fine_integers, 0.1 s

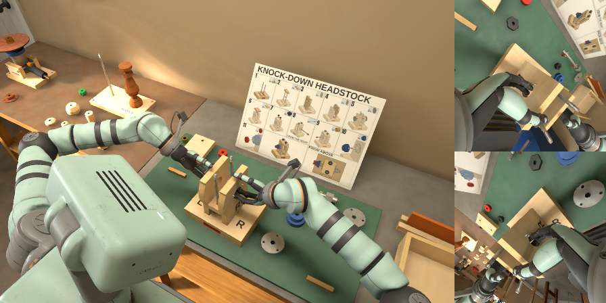R 457 14 185, 8 100 0, 0 0 -100, 55, tips 13 6 104, 20 73 106, 6 73 105. L 459 97 183, -8 -100 -3, -14 -1 99, 55, tips 13 -6 105, 20 -73 105, 5 -73 106. Base. Camera -19 -259 908, 57 36 -74, 50 -87 -3
45656,1449,18522,-15684,612,-585,5507,1285,568,10435,1997,7330,10553,564,7339,10517,45943,9654,18311,15870,-1765,516,5475,1299,-559,10455,1966,-7310,10505,525,-7278,10552,0,0,0

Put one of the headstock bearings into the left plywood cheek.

45635,1164,18497,-15683,611,-586,5459,1325,528,10430,2001,7308,10553,560,7318,10515,45949,9953,18336,15871,-1767,517,5463,1366,-487,10453,1996,-7335,10519,544,-7329,10530,-1,-1,-1
